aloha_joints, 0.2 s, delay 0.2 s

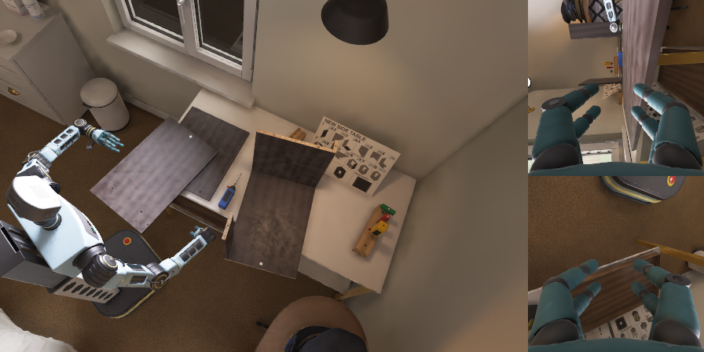R joints 20 21 -19 61 -134 79 81, 461 -237 586, -6 34 -94, -16 93 34, 45, tips 18 -31 131, 19 30 131, -19 30 131, -19 -31 131. L joints -4 45 8 67 135 -90 -109, 425 357 824, 37 -93 -4, 4 6 -100, 45, tips 19 31 131, 19 -30 131, -19 -30 131, -19 31 131. Torso joints 637. Base. Camera 303 -702 2448, 33 24 -91, 73 -68 8
[-0.077, 0.783, 0.138, 1.166, 2.349, -1.572, -1.894, 0.40, 0.019, 0.031, 0.131, 0.019, -0.030, 0.131, -0.019, -0.030, 0.131, -0.019, 0.031, 0.131, 0.350, 0.365, -0.325, 1.061, -2.331, 1.373, 1.406, 0.40, 0.018, -0.031, 0.131, 0.019, 0.030, 0.131, -0.019, 0.030, 0.131, -0.019, -0.031, 0.131, 0.637, 0.000, 0.000, 0.000]

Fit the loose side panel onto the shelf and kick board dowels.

[0.050, 0.685, 0.010, 0.908, 2.287, -1.690, -2.021, 0.40, 0.019, 0.031, 0.131, 0.019, -0.030, 0.131, -0.019, -0.030, 0.130, -0.019, 0.031, 0.131, 0.351, 0.364, -0.325, 1.057, -2.331, 1.371, 1.404, 0.40, 0.018, -0.031, 0.130, 0.019, 0.029, 0.131, -0.019, 0.030, 0.131, -0.019, -0.031, 0.131, 0.637, 0.000, 0.000, 0.000]
